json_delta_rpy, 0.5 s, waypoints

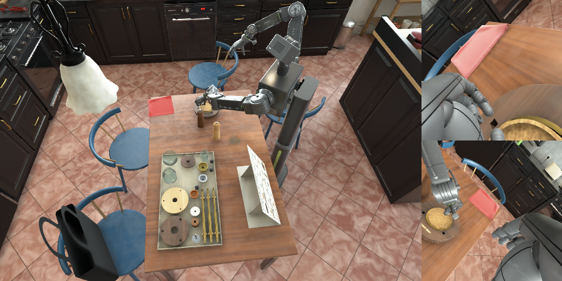R 463 -261 393, 0 0 -100, 71 71 0, 81, tips 13 -10 103, 18 89 104, 3 90 105, -11 90 102, -24 88 86. L 604 36 53, 3 0 -100, -88 -48 -2, 9, tips 14 -23 91, 15 -54 91, 5 -36 62, -8 -34 55, -18 -33 50. Base. Camera -218 1164 1516, 31 -49 -81, -84 -54 0

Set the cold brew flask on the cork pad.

{"right": {"position": {"x": -0.5, "y": 0.0, "z": 0.2}}, "left": {"position": {"x": -1.0, "y": 0.1, "z": 9.2}, "rotation": {"roll": 0.0, "pitch": 0.1, "yaw": 0.0}, "grip": 0.10, "thumb": {"thumb_x": -0.1, "thumb_y": -1.6, "thumb_z": -0.5}, "index": {"index_x": 0.0, "index_y": -1.0, "index_z": 2.0}, "middle": {"middle_x": 0.0, "middle_y": 0.0, "middle_z": 1.0}, "ring": {"ring_x": 0.0, "ring_y": -0.1, "ring_z": 0.2}, "little": {"little_x": 0.3, "little_y": 0.2, "little_z": -0.1}}, "base": {"forward": 0.0, "left": -0.2, "turn_left": 0.0}}
